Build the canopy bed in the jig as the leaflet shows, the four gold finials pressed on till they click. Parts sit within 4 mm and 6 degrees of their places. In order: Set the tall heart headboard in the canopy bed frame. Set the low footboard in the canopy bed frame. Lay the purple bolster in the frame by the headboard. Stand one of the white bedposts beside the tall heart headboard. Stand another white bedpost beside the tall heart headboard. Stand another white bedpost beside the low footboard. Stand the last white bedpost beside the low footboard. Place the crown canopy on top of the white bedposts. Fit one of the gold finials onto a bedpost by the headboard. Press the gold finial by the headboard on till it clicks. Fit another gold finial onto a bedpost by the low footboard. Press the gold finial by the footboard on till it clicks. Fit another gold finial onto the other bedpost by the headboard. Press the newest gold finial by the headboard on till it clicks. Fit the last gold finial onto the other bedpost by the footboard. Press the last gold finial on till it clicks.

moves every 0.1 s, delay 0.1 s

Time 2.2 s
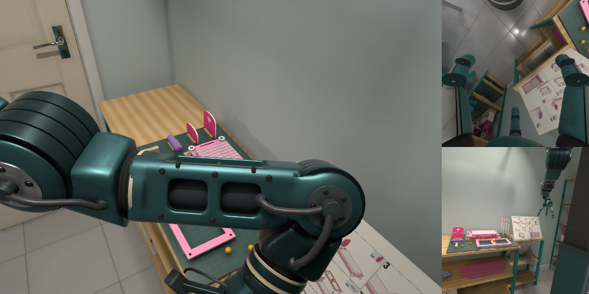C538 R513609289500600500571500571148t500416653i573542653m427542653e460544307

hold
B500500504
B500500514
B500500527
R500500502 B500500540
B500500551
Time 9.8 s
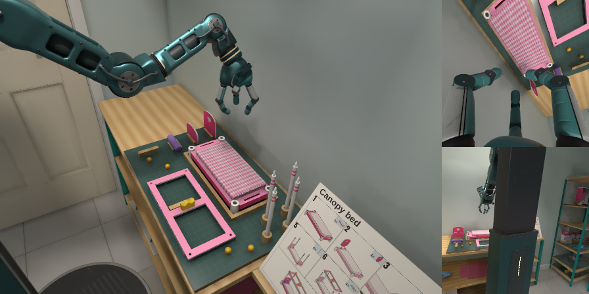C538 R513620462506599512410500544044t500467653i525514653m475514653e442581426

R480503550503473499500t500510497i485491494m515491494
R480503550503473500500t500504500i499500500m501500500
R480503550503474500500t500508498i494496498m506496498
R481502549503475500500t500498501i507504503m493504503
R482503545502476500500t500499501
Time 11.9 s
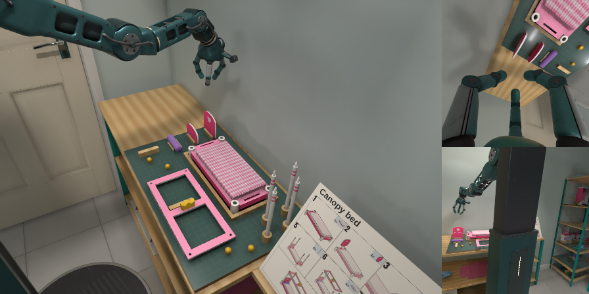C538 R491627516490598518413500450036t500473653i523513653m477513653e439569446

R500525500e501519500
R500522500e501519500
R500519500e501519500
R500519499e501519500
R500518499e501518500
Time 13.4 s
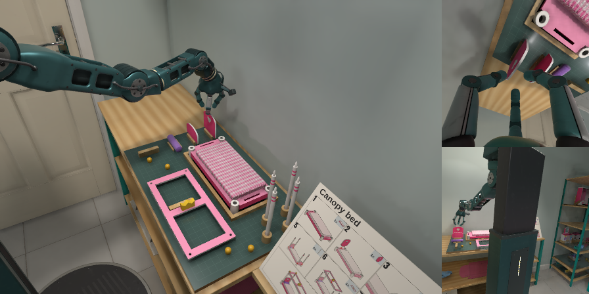C538 R491658515490598518413500450036t500473653i523513653m477513653e439599446

Re501505500
hold
hold
hold
R501511500
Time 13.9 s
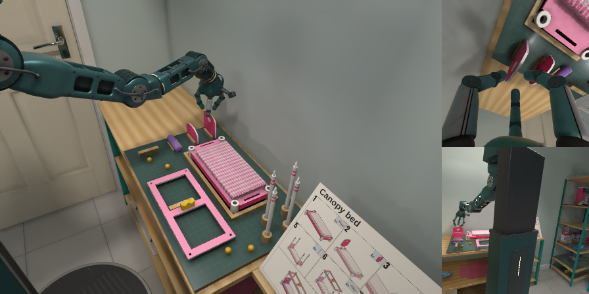C538 R491658515490598518413500450036t500473653i523513653m477513653e439601446

R502520500
R502520500500500501500
R501514500
R500507500
hold
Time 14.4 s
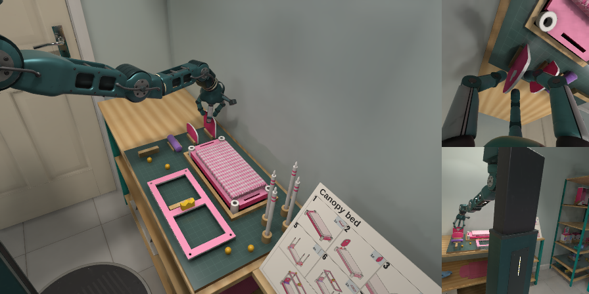C538 R492667515489598518413499450036t500473653i523513653m477513653e441597447

R500500500
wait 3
Rt500506500i495497500m505497500
hold
Rt500506500
Rt500506500i495497500m505497500
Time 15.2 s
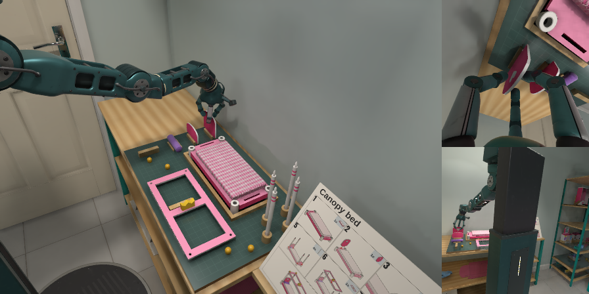C538 R492667515489598518413500450027t500479653i519511653m481511653e441597447

Rt500506500i495497500m505497500
Rt500506500i495497500m505497500
Rt500506500i495497500m505497500
Rt500505500i495497500m505497500
Rt500503499i497498499m503498499
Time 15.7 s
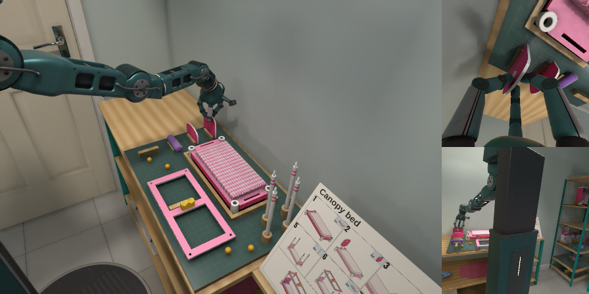C538 R492667515489598518413500450012t500487653i513507653m487507653e441597447

Rt500508496i489494494m511494494
Rt500514492i484490489m516490489
Rt500512493i486492491m514492491
Rt500511494i491494494m509494494
Ri492495495m508495495
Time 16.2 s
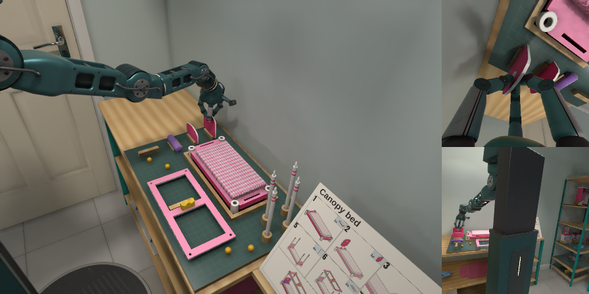C538 R492667515489598518413500450003t500488652i507504650m493504650e441597447

R500495500t500513493i491494494m509494494
R500485500t500514492i491493493m509493493
R499477497500503500500i491493493m509493493
R499474492500511500500t500513493i488493492m512493492
R498478487501519501500t500514492i487492491m513492491
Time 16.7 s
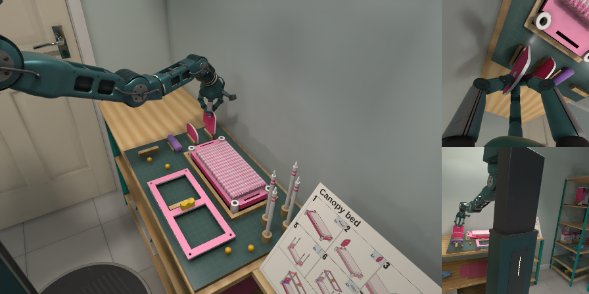C538 R492659515490598519411500454003t500488652i507504650m493504650e439600446

R498486484502525502500t500516492i485491490m515491490
R498493482502528502500t500516491
R499496482501529501500
R498497482501530501500i486492490m514492490
R498498482502530501500i487492491m513492491
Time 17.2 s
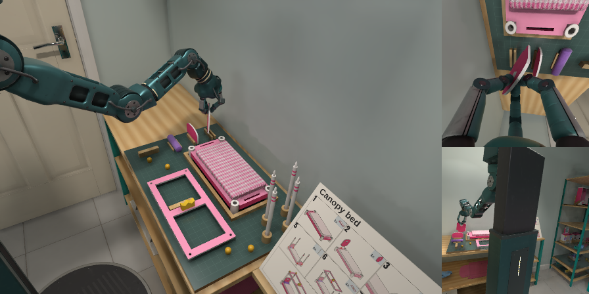C538 R491653506499597525400499502002t500488652i507504650m493504650e434610441

R498498482502529500500
R498497482501529500500
R498497482501529500500
R498498483502529500500
R498498484501528500500
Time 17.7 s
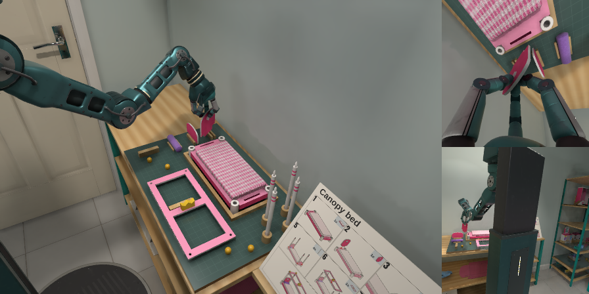C538 R490652495514595526416497555002t500488652i507504650m493504650e430615440

R498498484500527500500
R499499486499523500500
R499501489498518501500
R500503493496512503500
R501505497495506505500
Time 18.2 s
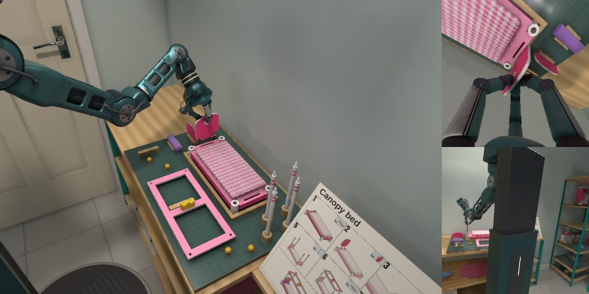C538 R490652487523596516449498586002t500488652i507504650m493504650e430613442

R501506500496502505500
R500507500497500503500
R500506500498500502500
hold
R500500500
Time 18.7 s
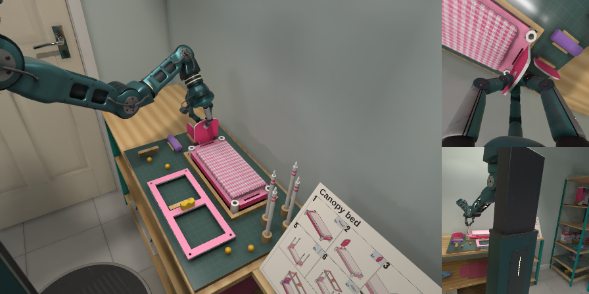C538 R490655487518598511450500587002t500488652i507504650m493504650e432609444

hold
hold
hold
R500500501497501498500
R500500501495501497500
R500500501
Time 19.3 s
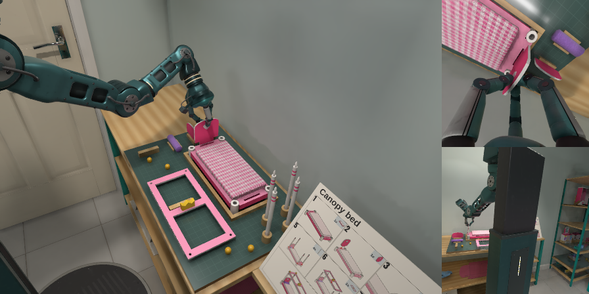C538 R490655487520598508451503587002t500488652i507504650m493504650e432608445

R500500501499500499500
hold
hold
R500502499
R500504499
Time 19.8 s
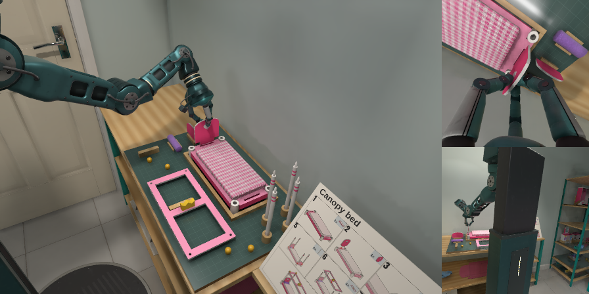C538 R490655487521598506451505587002t500488652i507504650m493504650e431607446

R500505500
R500506500
R500507500
R500508500
R500507500
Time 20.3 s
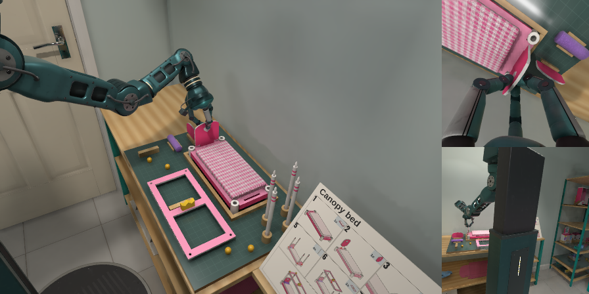C538 R490658487521598506451505587002t500488652i507504650m493504650e431608446

R500506500
R500505500
R500504499
hold
R500501500
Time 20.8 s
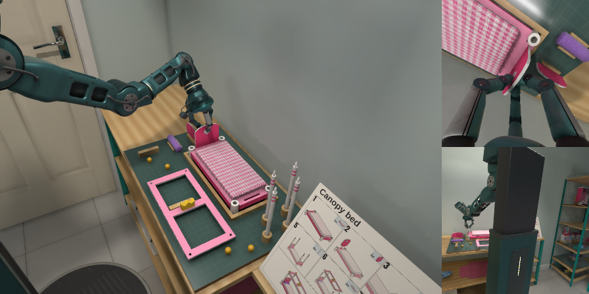C538 R490661487521598506451505587002t500488652i507504650m493504650e431608446

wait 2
Rt500513493i489494492m511494492
Rt500502497i500500498m500500498
Rt500490500i512507502m488507502
Rt500486500i516509503m484509503
Rt500486501i517510504m483510504
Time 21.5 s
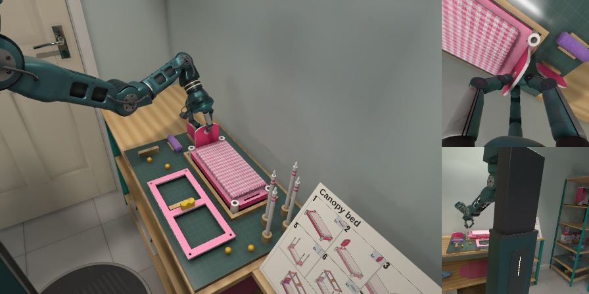C538 R490661487521598506451505587019t500480652i514508651m486508651e431608446

Rt500493501i509505502m491505502
hold
Rt500501500
R500494500
R500484500500500499500
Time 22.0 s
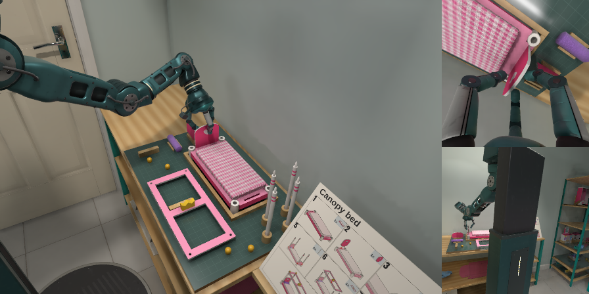C538 R490660487521598506451505587037t500473652i523513653m477513653e431608446

R500476500503500497500
R499473499507499493500
R497477500508493492500
R494485504506485496500
R493493508503479500500
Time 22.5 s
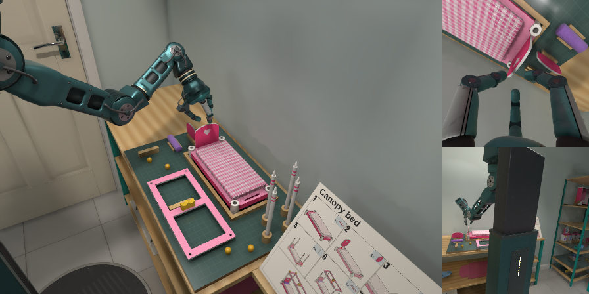C538 R489649488529594517445502583037t500474652i523513653m477513653e428614442

R493498509500476502500
R493502509497476503500
R493503509496477503500
R493503509495478503500
R493503509495478503500
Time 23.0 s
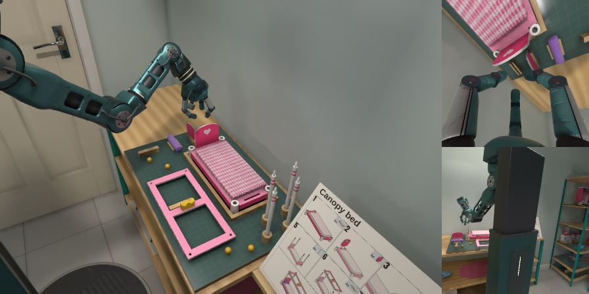C538 R485649494513596523412500548037t500474652i523513653m477513653e426618439

R493503510495478502500
R493503510495478502500
R492503510495478501500
R492503509495478501500
R492503509494478500500
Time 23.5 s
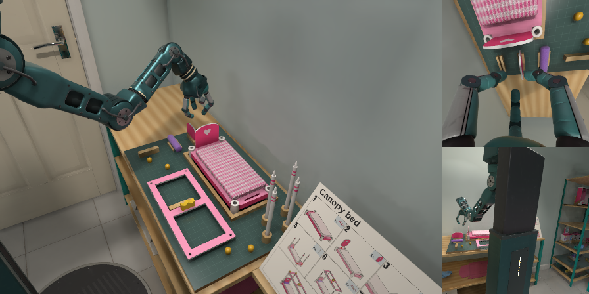C538 R480650499501599515400500507037t500474652i523513653m477513653e426616440

R493503509495478500500
R493503509495479500500
R493503508495481499500
R494502508496483499500
R495502507497485499500
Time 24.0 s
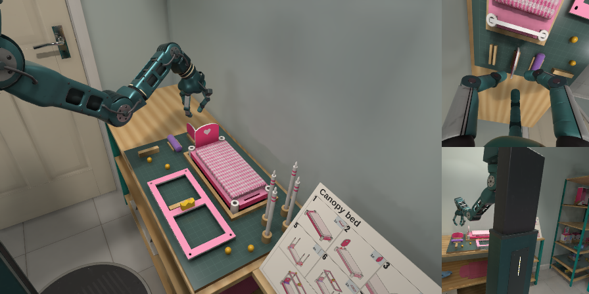C538 R476652503498600505405500469037t500474652i523513653m477513653e426615443

R495502505498488499500
R496502504498490499500
R497502503498491499500
R498501503499493499500
R498500502499496499500
